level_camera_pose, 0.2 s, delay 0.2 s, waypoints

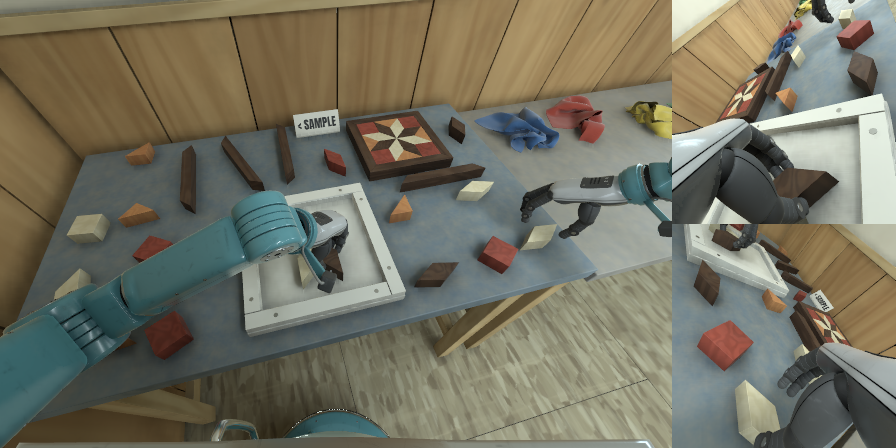R 426 465 354, -1 100 0, -79 0 62, 56, tips 15 11 124, 21 82 125, 4 82 125. L -13 467 282, 0 100 0, -53 0 -85, 32, tips 15 -22 124, 21 -69 125, 4 -69 125. Base. Camera 518, 0 80 61, 100 0 0
R606616339499600500421500562056t500500500i500500500m500500500 L497617321500600500447500415032t500500500i500500500m500500500 B500500500

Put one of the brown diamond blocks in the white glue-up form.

R606616339500600500421500561056m500499500 L496618321500600500448500415017t501485496i500510498m500505499 B500501500
